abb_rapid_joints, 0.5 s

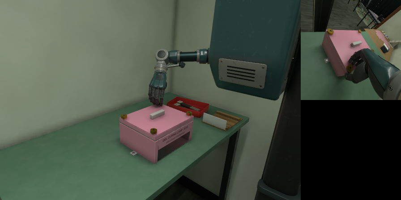R joints 52 49 -63 85 103 -85 -92, 472 -186 939, 0 -1 -100, -49 87 -1, 37, tips 15 20 124, 21 73 125, 4 73 125, -13 73 122, -27 75 109. Torso joints 808. Camera -114 592 1322, 60 -71 -36, -76 -65 3
MoveAbsJ [52.3,49.5,-62.8,85.1,103.4,-85.5,-91.8], vmax, fine, tool0;
g_MoveTo 37.4;
Set_thumb [14.9,20.4,124.4];
Set_index [21.3,73.0,125.4];
Set_middle [3.5,72.6,124.9];
Set_ring [-12.9,73.0,121.5];
Set_little [-27.4,75.4,109.0];
Set_torso [807.5];

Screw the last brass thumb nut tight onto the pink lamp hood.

MoveAbsJ [52.4,49.5,-62.8,85.1,103.4,-85.6,-91.9], vmax, fine, tool0;
g_MoveTo 24.0;
Set_thumb [15.0,27.5,124.4];
Set_index [21.2,64.5,125.4];
Set_middle [3.6,66.0,124.9];
Set_ring [-12.9,64.6,121.5];
Set_little [-27.4,67.0,109.0];
